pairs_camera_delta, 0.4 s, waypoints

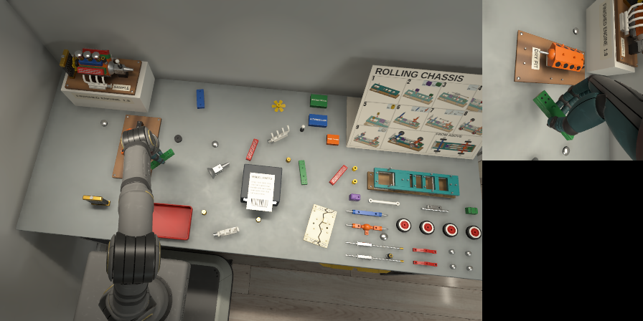R -242 -8 1082, 38 48 79, -54 -58 61, 14, tips 13 25 105, 17 52 105, 4 50 105. Base. Camera 1153, 0 -31 -95

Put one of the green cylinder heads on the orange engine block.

position x=-104 y=-49 z=+16 rotation rx=-10.8 ry=-0.2 rz=-27.0 grip=-13 thumb thumb_x=+0 thumb_y=+15 thumb_z=-4 index index_x=+0 index_y=-7 index_z=-2 middle middle_x=+0 middle_y=-7 middle_z=-3 | base forward=+0 left=+0 turn_left=+0.0
